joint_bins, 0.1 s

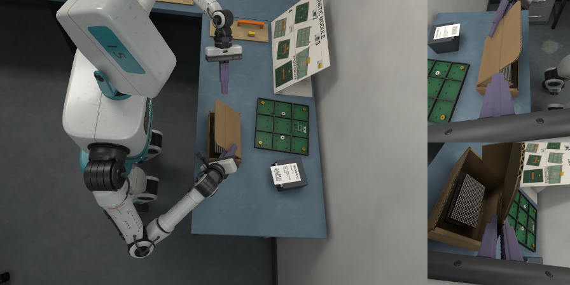R joints 16 34 -25 125 -122 64 -67, 454 -48 131, 42 71 -56, 76 5 64, 7. L joints 101 75 -101 121 -59 52 -43, 407 157 218, 15 -69 -71, -98 -21 0, 0. Torso joints 371. Base. Camera 256 -434 1259, 10 34 -94, 99 3 12

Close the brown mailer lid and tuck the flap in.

128 128 128 128 128 128 128 0 131 116 128 134 115 119 153 1 128 128 128 128
